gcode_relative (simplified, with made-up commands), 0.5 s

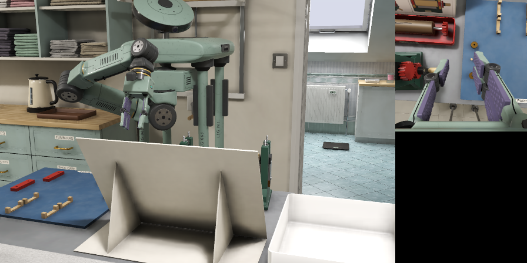R 621 87 1085, 48 4 -87, 8 -100 0, 40. Base. Camera 1814 730 1358, -92 -33 -22, -34 94 -1

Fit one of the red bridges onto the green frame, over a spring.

G91 G1 X34.4 Y-125.2 Z-47.2 A-0.7 B9.9 C-1.2 S40.0
